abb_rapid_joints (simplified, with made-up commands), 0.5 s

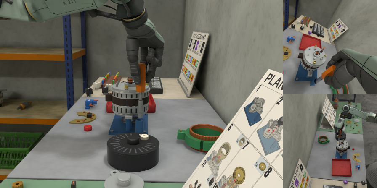R joints 42 26 76 35 -90 -70, 584 -292 184, 0 0 -100, 85 52 0, 19, tips 19 37 148, 31 76 150, 8 73 149, -13 51 67. Torso joints 817. Base. Camera 238 -950 323, 45 86 -25, 89 -46 2
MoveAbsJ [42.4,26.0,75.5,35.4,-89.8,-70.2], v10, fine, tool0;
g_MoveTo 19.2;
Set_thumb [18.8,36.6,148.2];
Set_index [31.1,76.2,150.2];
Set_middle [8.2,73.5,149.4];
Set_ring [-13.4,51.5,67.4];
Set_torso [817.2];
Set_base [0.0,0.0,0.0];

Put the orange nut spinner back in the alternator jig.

MoveAbsJ [42.1,25.5,75.3,35.3,-89.0,-70.4], v20, fine, tool0;
g_MoveTo 4.2;
Set_thumb [23.1,59.4,140.4];
Set_index [28.9,62.2,146.1];
Set_middle [7.8,64.9,145.9];
Set_ring [-13.4,50.6,68.0];
